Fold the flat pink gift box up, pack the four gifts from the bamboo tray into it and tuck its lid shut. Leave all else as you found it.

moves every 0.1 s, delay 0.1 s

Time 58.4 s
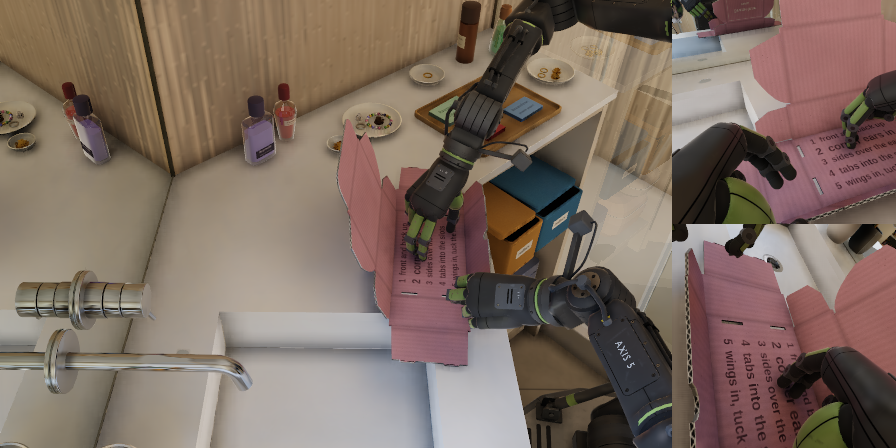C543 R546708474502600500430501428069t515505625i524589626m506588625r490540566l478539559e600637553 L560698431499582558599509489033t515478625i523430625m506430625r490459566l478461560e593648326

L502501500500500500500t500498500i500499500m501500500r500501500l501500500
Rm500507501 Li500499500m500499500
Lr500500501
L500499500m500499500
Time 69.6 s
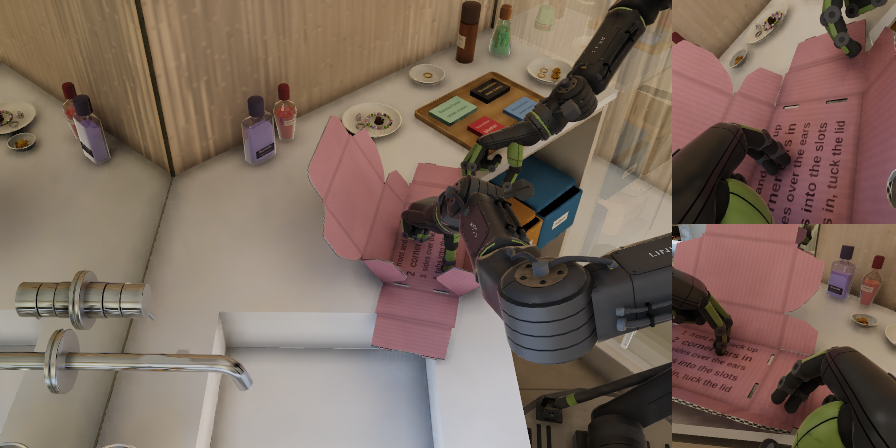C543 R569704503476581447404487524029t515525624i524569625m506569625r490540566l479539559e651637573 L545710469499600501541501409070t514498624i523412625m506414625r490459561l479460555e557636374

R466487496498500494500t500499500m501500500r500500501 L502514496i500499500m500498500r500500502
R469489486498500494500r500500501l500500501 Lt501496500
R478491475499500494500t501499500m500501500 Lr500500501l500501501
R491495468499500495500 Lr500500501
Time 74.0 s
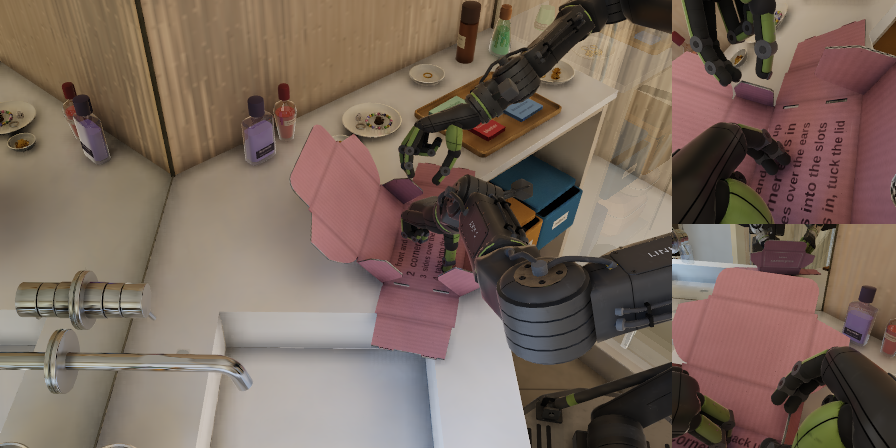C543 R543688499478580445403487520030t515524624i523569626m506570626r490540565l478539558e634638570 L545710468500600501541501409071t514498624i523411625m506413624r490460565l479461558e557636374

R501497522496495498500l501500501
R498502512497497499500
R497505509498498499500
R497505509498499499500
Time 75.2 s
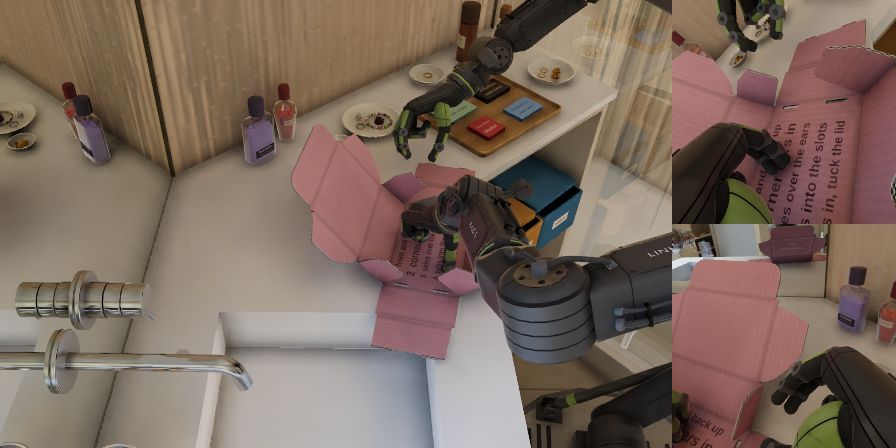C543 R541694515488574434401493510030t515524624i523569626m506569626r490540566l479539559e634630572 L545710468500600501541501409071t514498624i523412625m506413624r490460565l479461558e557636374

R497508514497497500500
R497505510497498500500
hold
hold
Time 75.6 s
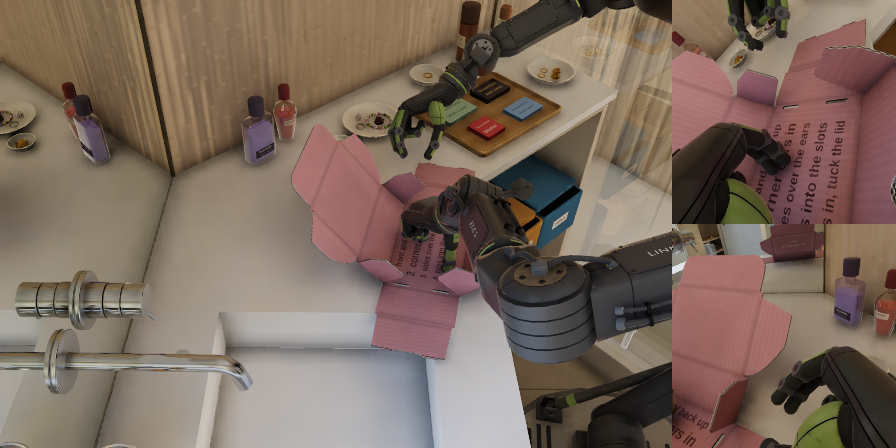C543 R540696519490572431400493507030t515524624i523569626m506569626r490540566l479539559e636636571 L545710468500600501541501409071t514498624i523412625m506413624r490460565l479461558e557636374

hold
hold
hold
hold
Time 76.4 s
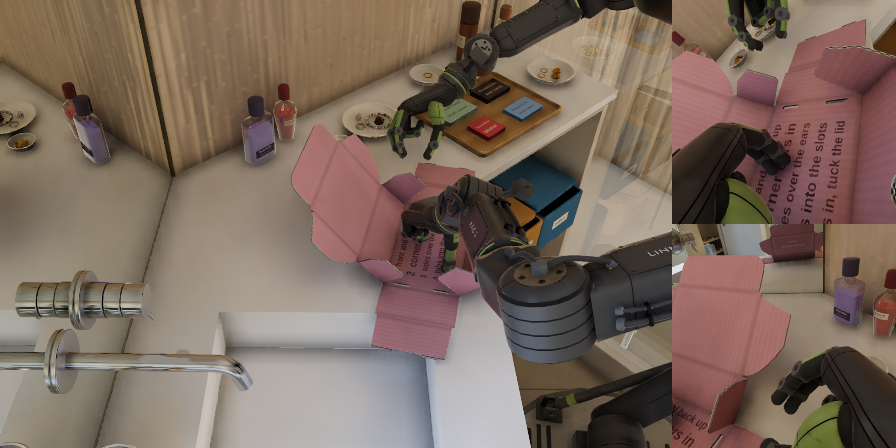C543 R540696520490572431401493507030t515524624i523569626m506569626r490540566l479539559e636636571 L545710468500600501541501409071t514498624i523412625m506413624r490460565l479461558e557636374

Rt500497501i501504500m500501500
Rt499482502i501519499m500513500r500499505l500500502
Rt498463498i500539494m500533497r498512532l500500519
Rt499453489i499552484m499548489r495550548l496522542
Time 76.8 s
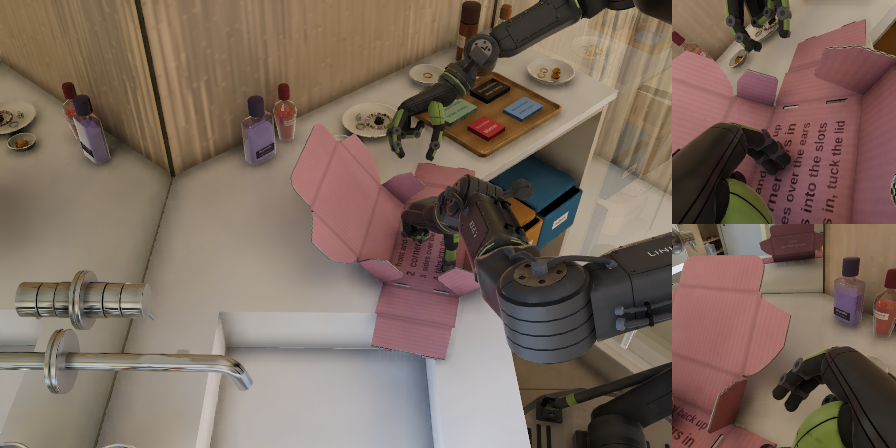C543 R540696520490572431401493507063t514508626i524588625m506583626r490539575l479538564e636636571 L545710468500600501541501409071t514498624i523412625m506413624r490460565l479461558e557636374

R500499499t501460484i497538484m498543485r495584534l492565537
Rt501473484i497520489m498526488r497574510l490583505
Ri498509493r502542492l495560487
Rm500507495r503513494l499525484
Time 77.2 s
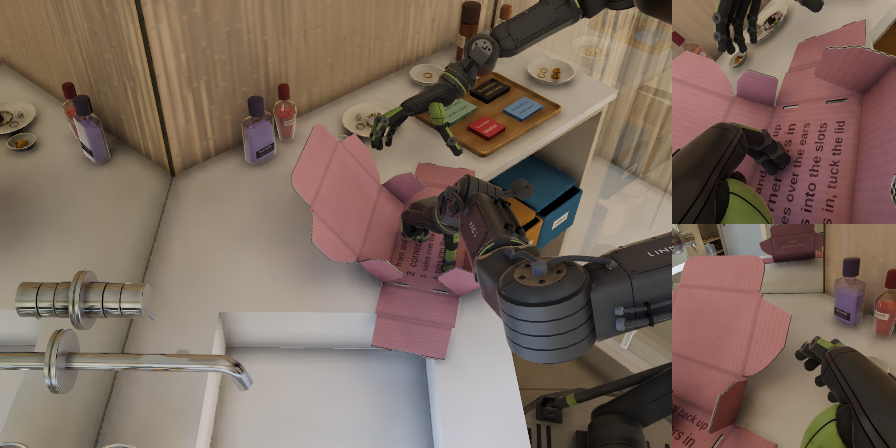C543 R540696519490572431400493507096t515465609i521627609m504625612r485622610l470616592e636636571 L545710468500600501541501409071t514498624i523412625m506413624r490460565l479461558e557636374

Rt500498497r502509495l500507493
R492504496498500500500l499505494
R478512490494499500500
R468518484491499500500
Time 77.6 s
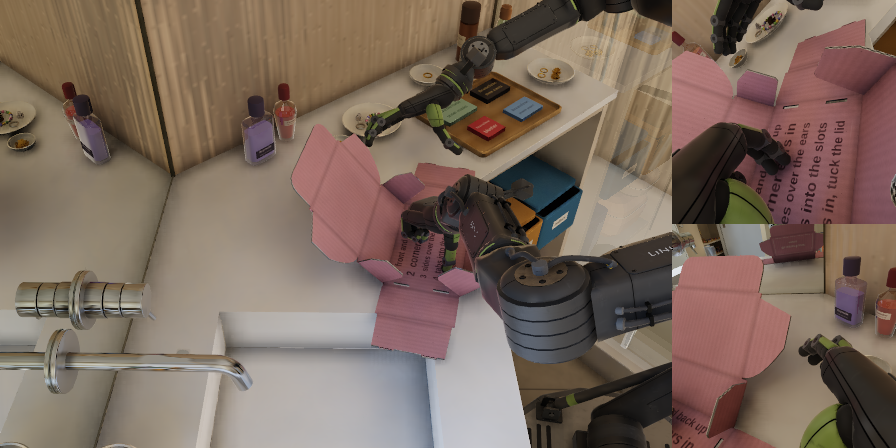C543 R536698518490569428400493507096t515464606i521630607m504630608r487631605l469624584e632641569 L545710468500600501541501409071t514498624i523412625m506413625r490460565l479461558e557636374

R464521479489500500500l500501499
R477518471490500500500
R498513464492500500500
R518506467496500502500
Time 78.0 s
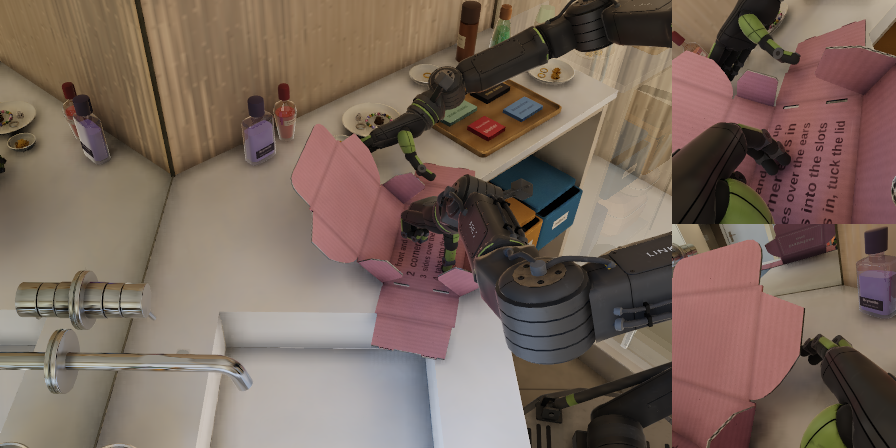C543 R526706505491557419400495507096t515464606i521630607m504630608r487631605l469626583e623654560 L545710468500600501541501409071t514498624i524412625m506413624r490460565l479461558e557636374

R534502474
R540501482500500503500
R539502486500500503500
R535502489500501502500
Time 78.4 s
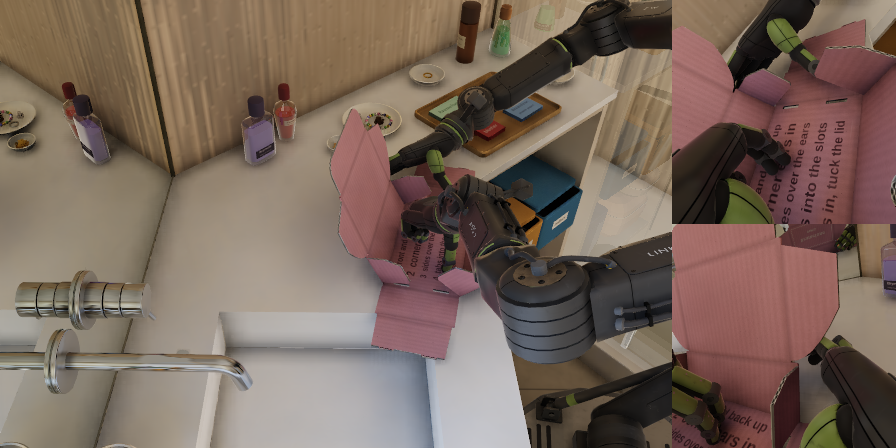C543 R542707496489556418401490507096t515464606i521630606m504630608r487631605l469625583e635656564 L545710469500600501541501409071t514498624i523412625m506413624r490460565l479461558e557636374

R531501490500503502500i500499501
R521500491500507502500i501499501
R509500492500513501500t500501501m500499501r500498502l501499502
R502499495500512499500t500508508m500488510r500487510l503490511
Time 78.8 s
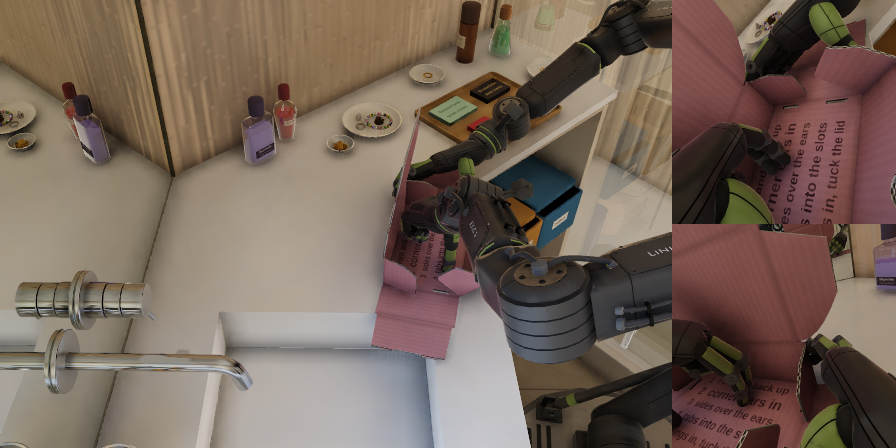C543 R551707493477556420403488519096t515464606i521631606m504630608r487631605l469625583e643656565 L545710468500600501541501409071t514498624i523412625m506413624r490460565l479461558e557636374

R500498498t500512510i500499501r500487510
R498498498499501498500m500489509r500487509l502490510
R498498497499500497500t503511507m500502497r500495504l501496504
R498498497499500496500t503509506r500496503l500496503
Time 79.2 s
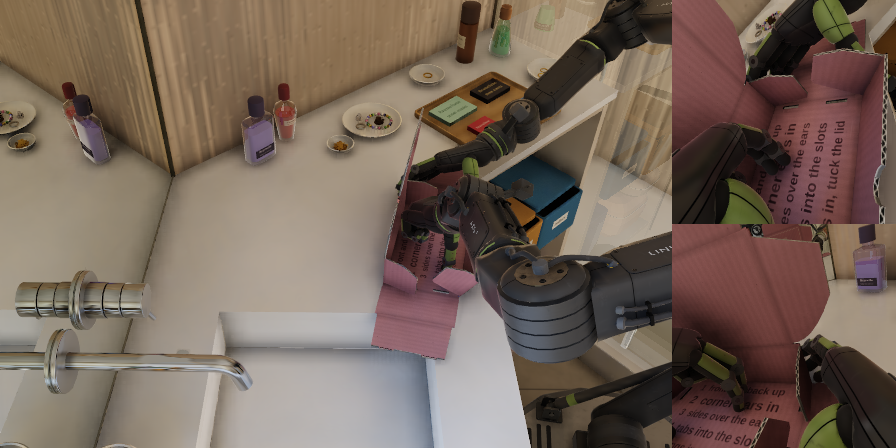C543 R551706494475556421403491524096t512470613i521630607m504624615r487616616l472614595e642652567 L545710469499600501541501409071t514498624i523412625m506413625r490460565l479461558e557636374

R497497497498500495500t503511506i500493504m500492502r500504498l500502498
R497496498498500495500t504518508i499486508m500483507
R497495498499500495500t505527509i499481509e486484504
R498496498499500495500t506525508m500488504e486484503
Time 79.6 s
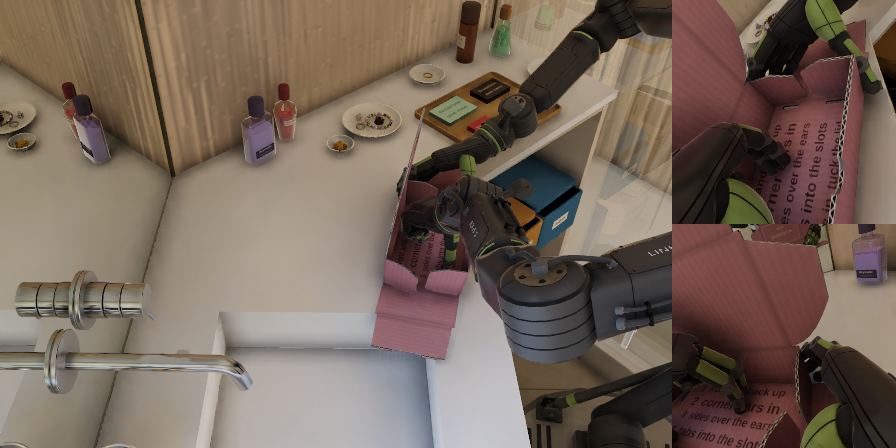C543 R550705494479556420403498524096t510482619i521620613m504619616r487620614l473614595e637647568 L545710469500600501541501409071t514498624i523412625m506413625r490460565l479461558e557636374

R499496497498500496500t507525507i500487506m500486505r500497502l499500500e489487502
R498497498499500497500t508525507m499485506r500496502l499499501e493490502
R498497498t511525506i499487506m499484506r500496502e494493501
R498497498499499498500t511526505i499485506m499482505r500497502l500499501
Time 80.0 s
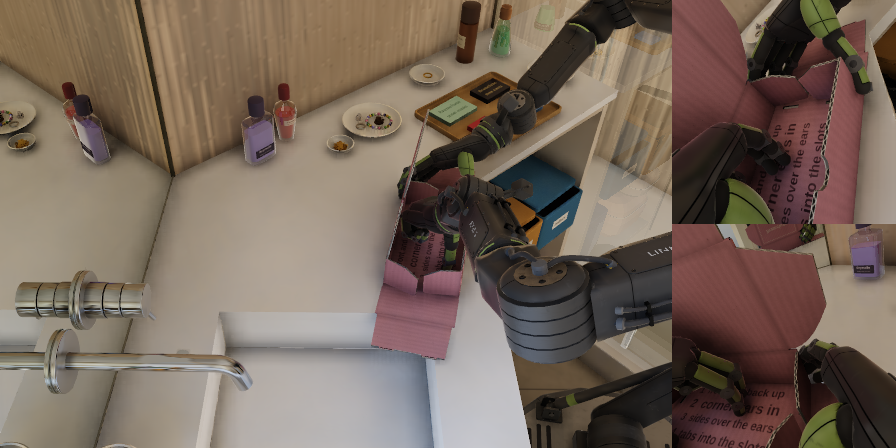C543 R550705494479557420403500525096t507485620i521619614m504619618r487616616l472612597e635644569 L545710469500600501541501409071t514498624i523412625m506413625r490460565l479461558e557636374

Rt512527505m499481505r500497502l500498501
hold
Rt513526505i499484506
hold
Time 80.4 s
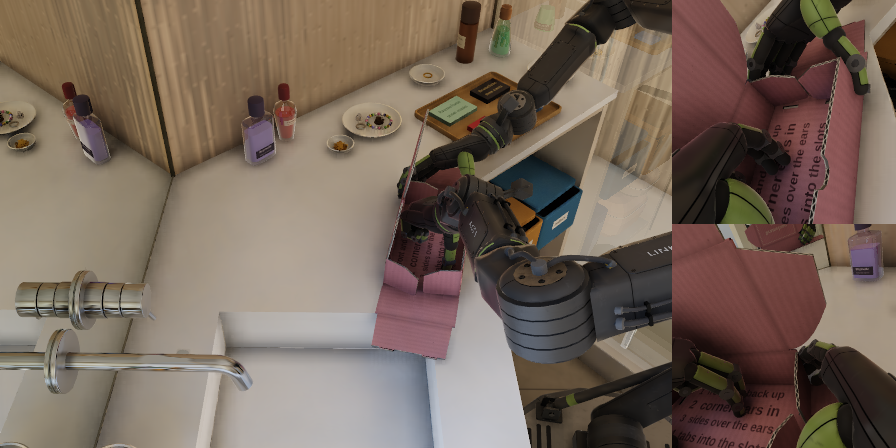C543 R550705494479556420403500525096t508485620i521619614m504619618r487614618l472610598e635644569 L545710469500600501541501409071t514498624i523412625m506413625r490460565l479461558e557636374

L502506496m500498501
L502493496t501497501r500500501l500500501
R500498497t513526506i498486506m498482505 L502478498t501500501i500498500m500497501
Rt507526505m498484504 L502466499t501499501i500499500m500499500r500500501
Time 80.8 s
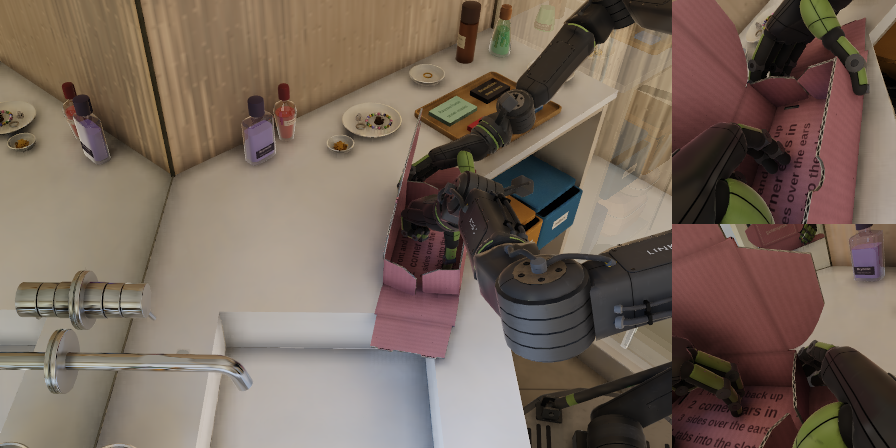C543 R550704494480556420403501524096t519483620i520617615m504616619r487614618l472610598e635644569 L545706468500600500541500409071t515496624i523411625m506411626r490460565l479461559e556634373

Rt500526505i499488505m499486504 L502462499t500503500i500497500m500497500e497476496
Rt496524505i501488504m500487503 L502464499e497474499
Rt494522505i501489504m501487503 L501476500e499485498
Rt494521505i501490504m501487503 L501490500e500496499
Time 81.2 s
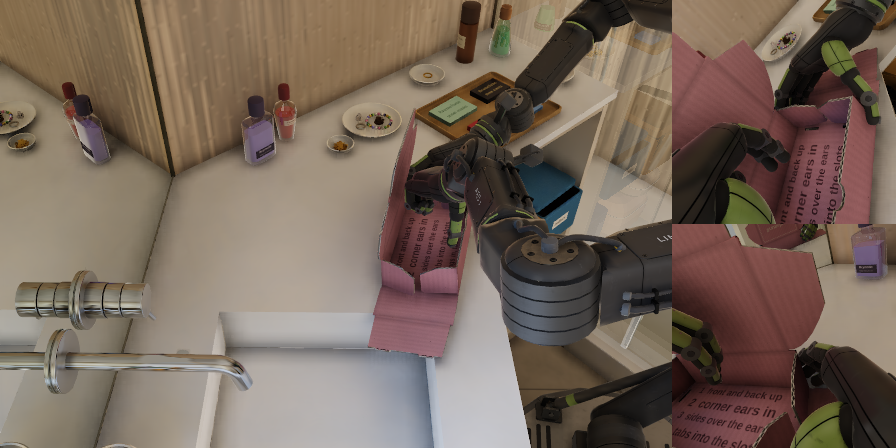C543 R550704494481556419403502524096t518483620i520617615m504616620r487614618l472610598e635643569 L545692468499600500541500409076t515499624i523408625m506408625r490460566l479461559e556625371

Rt496520505i501491504 L500498499e500499499
Rt497520505m500488503
hold
Rt497522505i500489505m500485505r500497501l500498502
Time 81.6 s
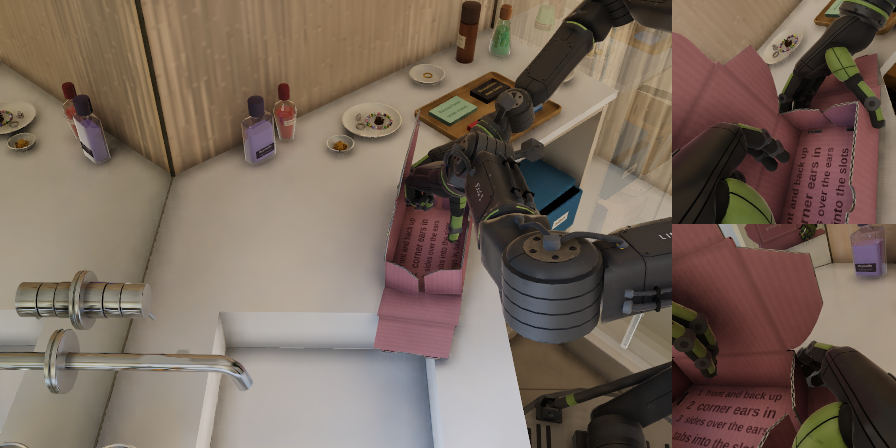C543 R550704494481556419403502524096t514482619i522617616m505616620r487614618l472610598e635643569 L545691468500600500541500409076t515499624i523408625m506408625r490460566l479461559e556624371

R500499499500498499500 L501499496500499500500t500499500
R499499498500494499500 L502498487500493500500t500494500i500502500m500503499r500500499l500500499
R498500497500489500500t498521505i500491504m499486503 L503497477500486500500t501500500i501500500m501500500r500500501l500500501
R497500496500487500500t498518504i500492503m499487503 L504497473500483500500t500492500i500504500m500504500r500500499l500500499
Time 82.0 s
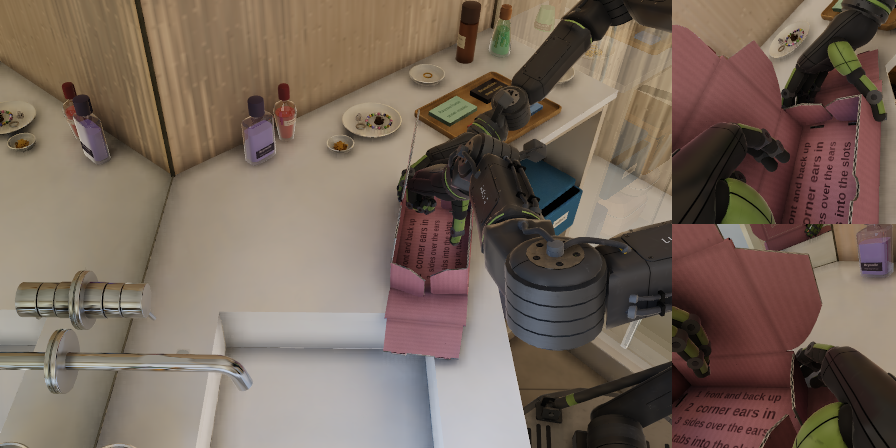C543 R549704494487556418401502516096t513482619i522617617m505616621r488611619l472608599e634643569 L546691463500600500551500414072t515496624i524409625m506409625r490460565l479461559e557625367

R498500497500488499500t498517504i500493503m499488503e496510496 L504497472500483500500t500489500i500507500m500506500r500500497l501500497
Rt499514504i500494503m499489503 L504497472500483500500t501483499i499509500m500509499r500500497l501500497
R501500499t499512503i500496502 L504496472500482500500t501488499i500508500m500508499r500500497l501499497e506499484
Rt499509502i500497501m499490502l500498501 L504496472500483500500t500508500i500498500m500498500r500500502l500500502e507500484
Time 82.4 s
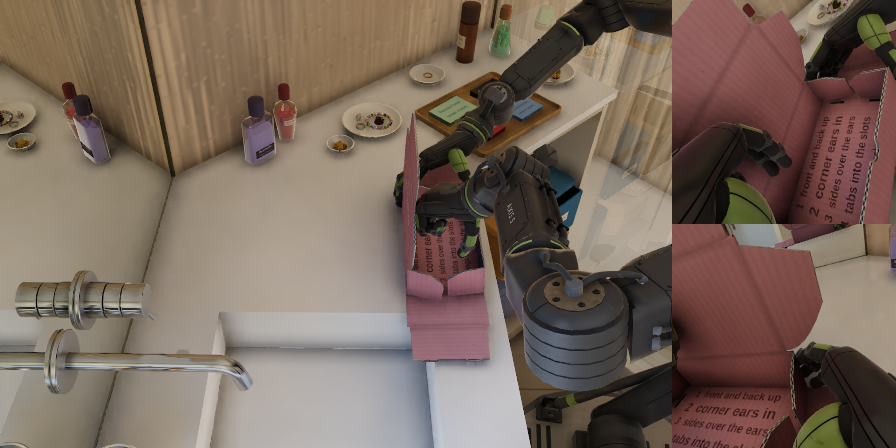C543 R549704493496556417400502506096t513482619i522617616m505616621r488611619l472608600e633645568 L547689451500600500572501431049t516481624i523417625m506417624r490460563l479461556e560626358

Rt499508502l499500500 L504498472499483499500t499511501i500497500m500497501r500500502l500500502e507502484
Rt499506502i500497501m499491502l500499500 L504500471499483499500m500496501l500501502e507501485
Rl500499500 L503503470500483500500t500502500i500501500m500500501r500500502l500500502
Rt498508503l500498501 L501506469500483500500i500501500m500501500
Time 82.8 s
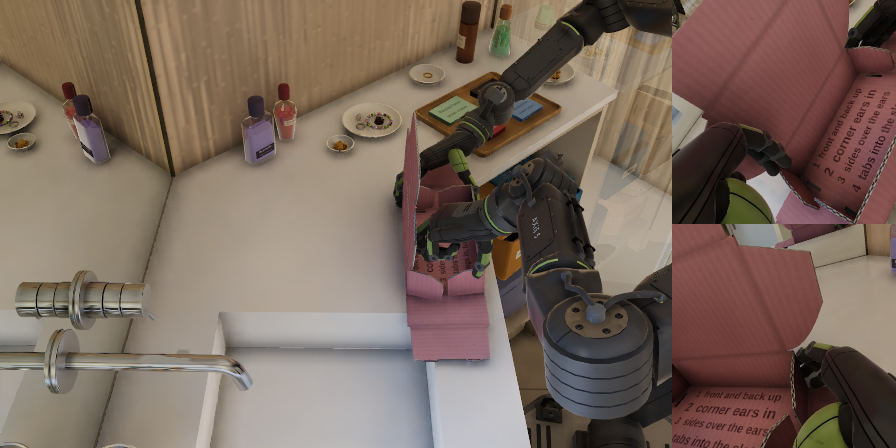C543 R549704493496556417400502506096t513481619i522618616m505616621r488611619l473607600e633645568 L548690439500600500588500452062t515492625i523415626m506414626r490460565l479461559e563628350

Rt498509502 L500510468499483500500t500500499i501500500
Rt498511503i500496502m499489503r500498501l499497503 L499516468499483500500t500494500i500503500m500503499r500500499l500500499
Rt499510503 L499521470500484500500t500488499i500506500m500506499r500500497l500500497
Rl500496503 L499526478500489500500t500499500i500501500m500501500r499500500l501500500
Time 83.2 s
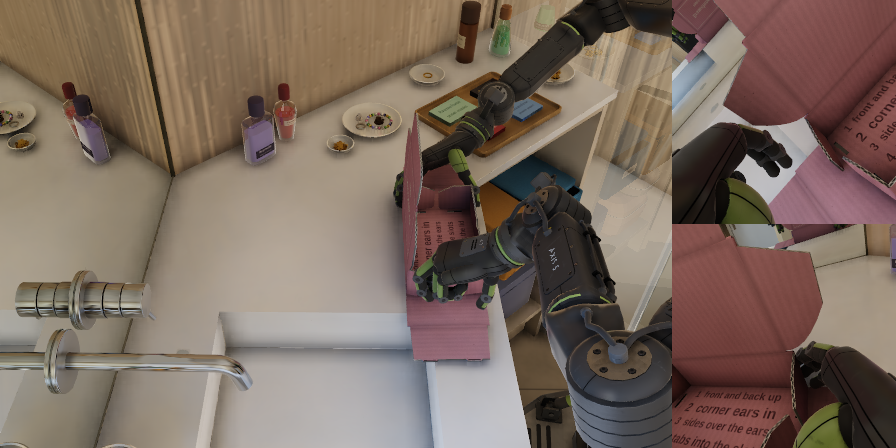C543 R549704493496556418400502506096t513481619i522618616m505616621r488609620l472606601e633645568 L548696425500600500597500476054t515486624i524418626m506418625r490460565l478461559e569633343

L500528488500494500500r500500501l500500501e504512499
L500528495
L501524499t500503500
Rt499509503i500497502m499490503l499499500 L501513500m500499500
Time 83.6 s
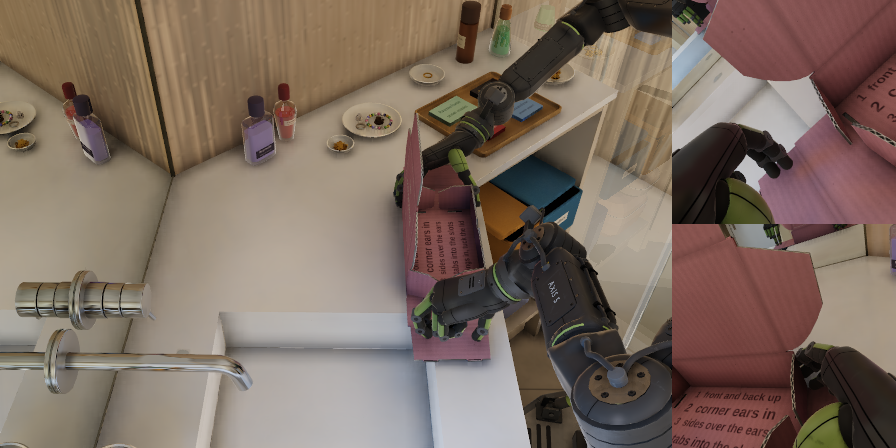C543 R549704493496557418400502506096t512481619i522617616m505616621r488609620l473604602e633645568 L547708422501600500598499481057t515489624i524417626m506417625r490460566l478461559e570638343

R501499499499499499500i499498501 Lt500501500
R501499499t503507502l498500500
Rt504506502m499491503l498502499
Rt504504502l498503498
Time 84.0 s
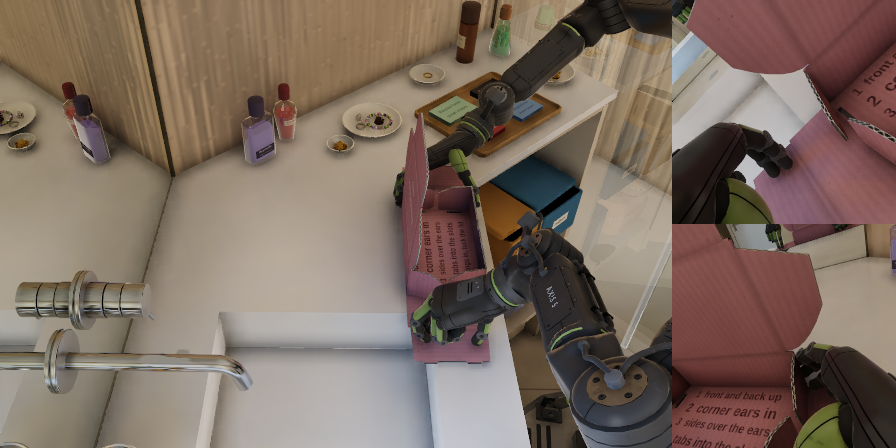C543 R549704493495556417400501506096t510482619i522618616m505617621r488609620l474602603e634646568 L547709422501600500598499481058t515490624i524417626m506416625r490460566l478461559e570638343

Rt505503501m499491503
L502504499t501501501
Rt505503501 L502506499
L502508499
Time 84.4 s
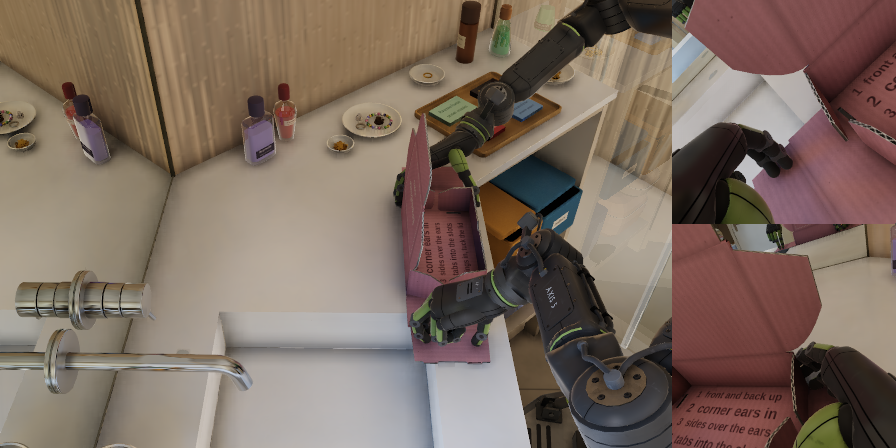C543 R549704493496556417400501506096t511482619i522618616m505617621r488609620l473603603e634646568 L547709423501600500598499481058t514490625i524417625m506417625r490460566l478461559e570639343

L502510499
Rt505504501 L502511498i500499500
hold
Lt502499500i500498500
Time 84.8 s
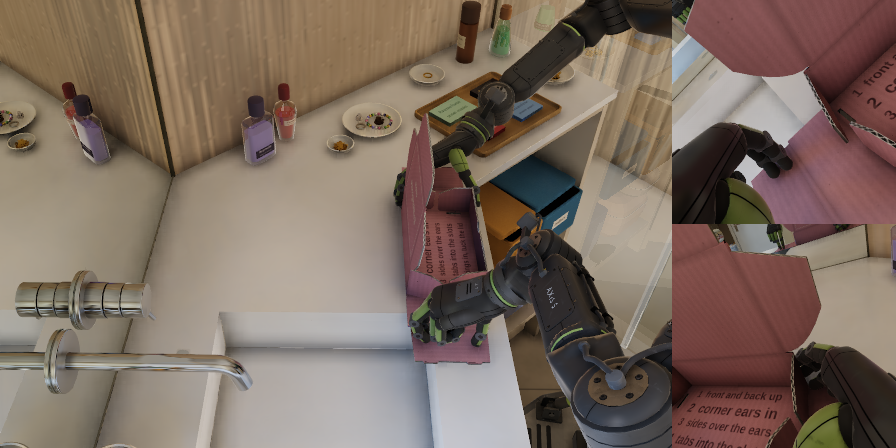C543 R549704493496556417400501506096t512482619i522618616m505617621r488609620l473603603e633646567 L547709423501600501598499481059t514491625i523418625m506417625r490460566l478461559e570639343

Rt504504502l498502499 Lt503499500m500499501
Rt504506503i499497502m498490503 Li500497500
R500500498t505507503 L503512498t503498500m500498501
Rt505507502e500502499 L503513498499500500500
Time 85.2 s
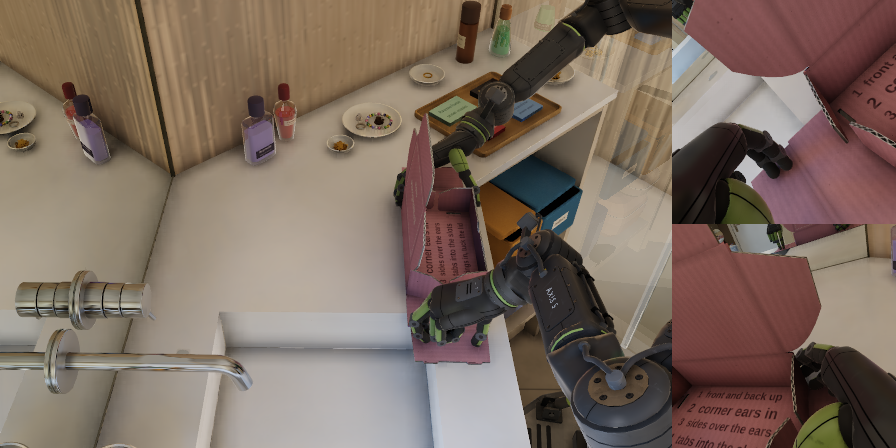C543 R549704493496556417400501506096t512482619i521618617m504617621r488609620l473603603e633646567 L547709423500600500598500481059t514491624i523418625m506417625r490460566l478461559e570639343

Rt505505501i500499500m499492502e503506498 Li501496500
R500501498t504502500l499502499e504507498 Lt504497501
Rt504500500e504508498 Lm501498501
Rt503501501i500497502m499490503e505510497
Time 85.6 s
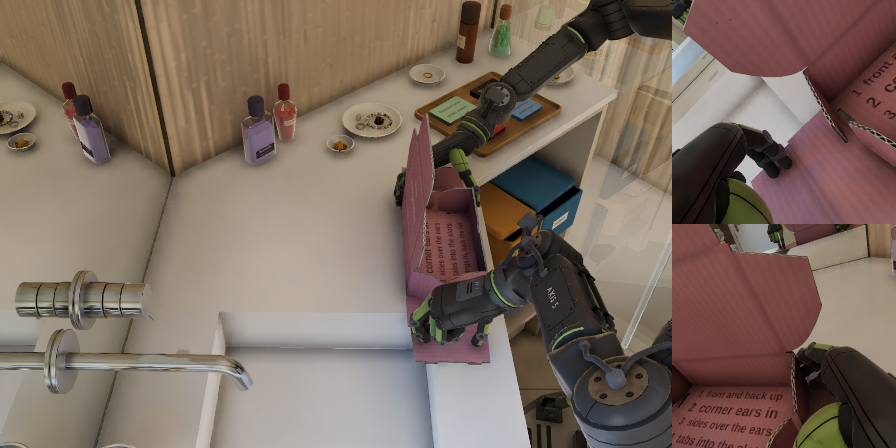C543 R549704493496556417400501506096t512482619i521618616m504617621r488609620l472604602e636650567 L547709423500600500598500481060t514491624i524416625m506417625r490460566l478461559e570639344

R500499498501500498500t503506502i500496502l499500500e503508497 Lt505496501
R500493496505500498500t503509503i500495502m500490503e496491503 Lm501497502
R499486493508500498500m500490503l500502499e484472508
R499482492509499498500t503506502i500496502e483468508 Li500498501
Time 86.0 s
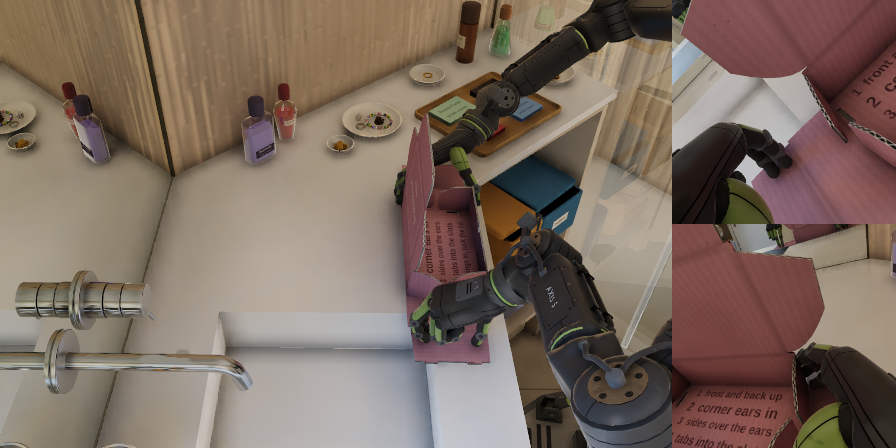C543 R549701492496561421400501506096t512483619i521618616m504617621r488609620l472605602e634646568 L547709423500600500598500481060t514491624i524415625m506417625r490460566l478461559e570639344

R500478488512499498500i500497502e490481504 Li500500501
R500473485516500498500 Lt506495500i500502500m501496501
R499469481518500499500m500490503 Lt503495500i499501500m500499500
R498469478518500499500t504505502 Lt502491500i499504500m500503500r500500498l501500498
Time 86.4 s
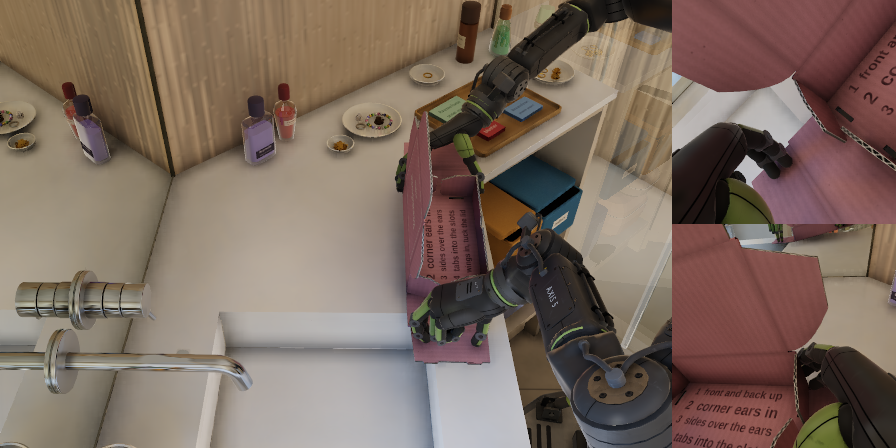C543 R549691489497577437400501506096t511482619i520620616m504618621r488609620l472606601e630641568 L547709423500600500598500481061t514491624i524414626m506417625r490460566l478461559e570639344

R498471476518500498500t504504502i501496502 Lt502488500i499506500m500505500r500500497
R499472473518500498500m500490503 Lt502489500m500504500l501499497
R499474471518500498500t505506502 Li500505500r500500497
R499476471519500498500m499491502 Lt503490500m500502500r500500497l501500498
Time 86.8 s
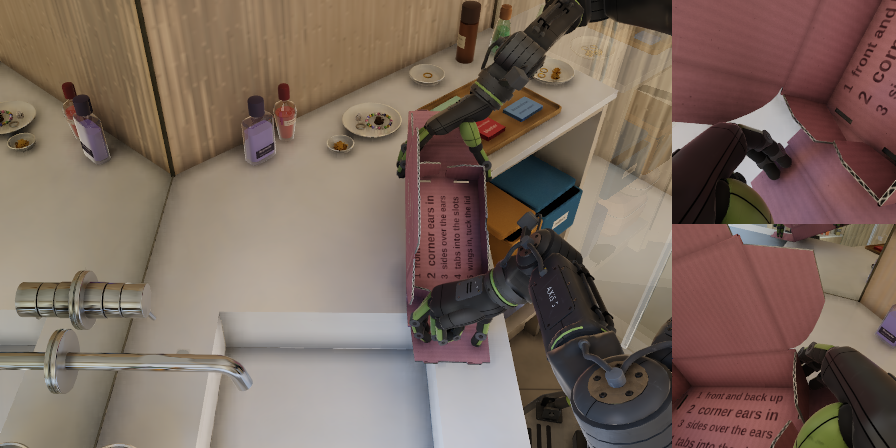C543 R549679480497592460400500507096t511480618i521619616m504617621r488609620l472606601e616639563 L547709423500600500598500481060t513492624i523415626m506419625r490460563l479460557e570639344

R499478470519500498500t505505502i500498501m500493502l499498501e449485470 Lt502492500i500504500m500501500r500500497l500500498
R499480469518500498500e449481463 Lt502493500i500503500m500499500r500500497l500500498
R499482469518500498500t505506503m500492502l499498501 Lt502495500r500499498
R499484469518500498500i500497501 Lt502496500i500503500r499499500
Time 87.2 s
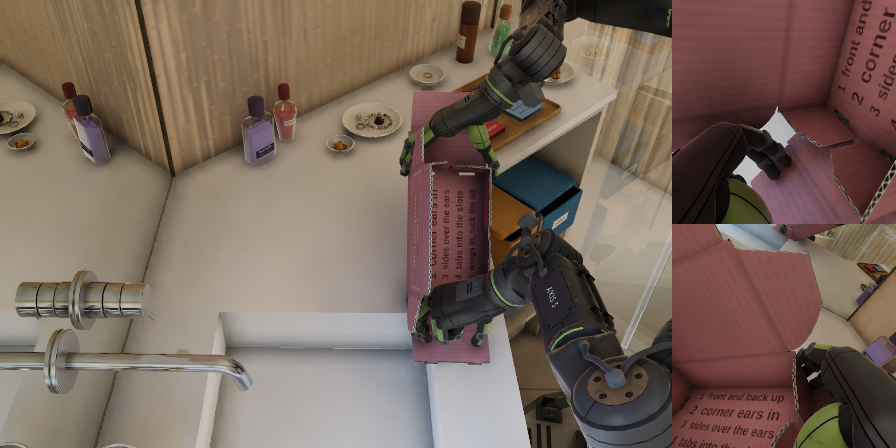C543 R548670470498599487400499506096t512480618i521619616m504617621r488609620l473602603e595632548 L547709423500600500598500481060t513491624i523414625m506419625r491460559l479460554e570639344

R500489477513500498500l498502499 Li500502500m500498500r499499502l500500501
R500495489506501499500t504506502 Lt502497501l500500502
L503513497r500500503l500500502
Rt504505502 Lm500498501l500500502
